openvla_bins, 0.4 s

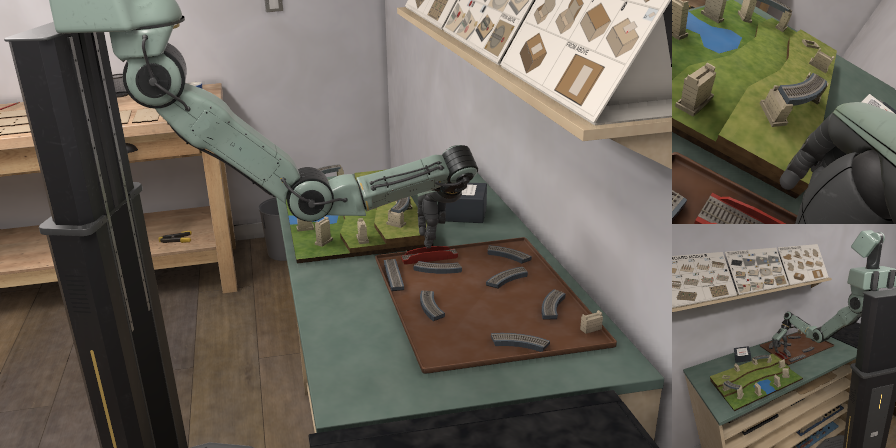R 225 27 1842, -8 92 40, -10 -40 91, 30, tips 20 22 149, 19 90 150, 8 53 90, -14 49 79. Base. Camera 876, -6 -91 -42

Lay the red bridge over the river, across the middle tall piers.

135 137 128 128 128 129 67 128 128 128 128 128 128 128 128 128 128 128 128 128 128 128
